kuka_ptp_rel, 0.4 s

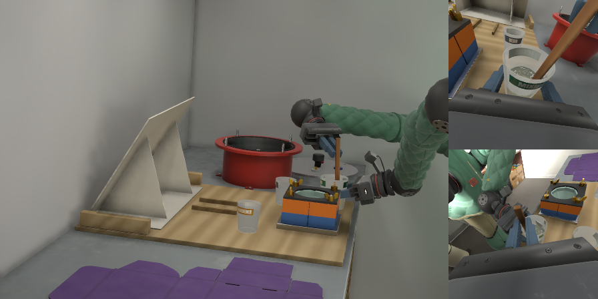R joints 73 88 -64 104 -21 88 -81, 582 -494 157, -17 91 -37, 98 19 1, 11. L joints 116 -15 -112 106 31 -72 -60, 600 -449 51, 82 -47 -32, -50 -87 -1, 67. Torso joints 458. Base. Camera 1302 1445 576, -20 -96 -21, -98 19 7

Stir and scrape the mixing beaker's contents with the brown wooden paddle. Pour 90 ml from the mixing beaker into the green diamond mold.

R: PTP_REL {A1 2.79, A2 -4.60, A3 -1.67, A4 -1.70, A5 -1.57, A6 -1.84, A7 2.27}
R: GRIP(0.2)
L: PTP_REL {A1 0.08, A2 0.00, A3 0.06, A4 0.11, A5 0.01, A6 -0.12, A7 0.02}
L: GRIP(64.0)
SET_base({forward -0.1, left 0.1, turn_left -0.05})
